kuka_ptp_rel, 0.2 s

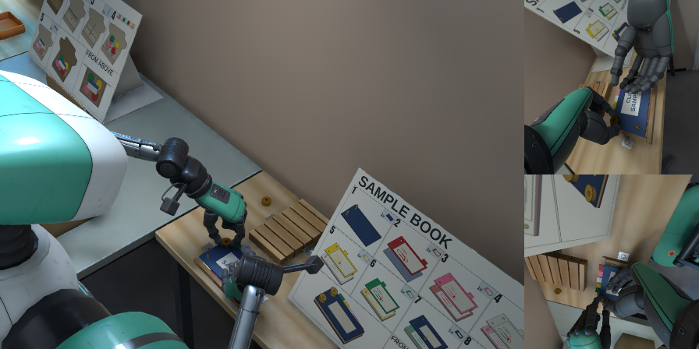R joints 16 5 -28 110 26 -80 153, 478 55 63, 48 84 -26, -12 -23 -97, 17, tips 15 31 125, 21 63 125, 4 63 126, -12 63 121, -28 65 110. L joints 70 57 -82 107 70 -41 -1, 493 129 39, 0 0 -100, -62 78 0, 8, tips 14 -31 124, 16 -62 125, 6 -45 63, -10 -42 56, -22 -41 51. Torso joints 220. Base. Camera -54 -510 1000, 52 52 -68, 73 -68 4

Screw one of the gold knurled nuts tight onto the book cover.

R: PTP_REL {A1 0.04, A2 -0.01, A3 0.02, A4 -0.07, A5 0.03, A6 0.00, A7 -0.02}
R: GRIP(18.5)
L: PTP_REL {A1 -9.94, A2 -1.47, A3 9.61, A4 4.96, A5 -20.95, A6 -9.10, A7 26.94}
L: GRIP(9.8)
L: SET_thumb({thumb_x 0.0, thumb_y 2.1, thumb_z 0.1})
L: SET_index({index_x -0.2, index_y -1.7, index_z 0.1})
